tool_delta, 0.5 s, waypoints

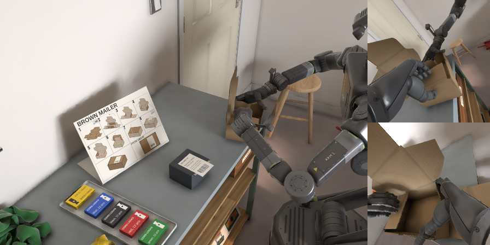R 298 988 1461, -34 34 -88, -90 15 41, 96, tips 15 -37 106, 21 128 108, 4 130 108, -12 130 104, -31 125 83. L 267 970 1310, 7 89 45, -15 45 -88, 49, tips 15 -15 124, 22 -80 126, 4 -78 125, -13 -78 122, -28 -80 109. Base. Camera 1831, 0 59 81, 100 0 0

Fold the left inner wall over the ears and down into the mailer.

R494501505499500497500t487503500i501498502r500500500 L500506525458501501499t500499500i500502500m500499500r500500500l500500500 B500500500
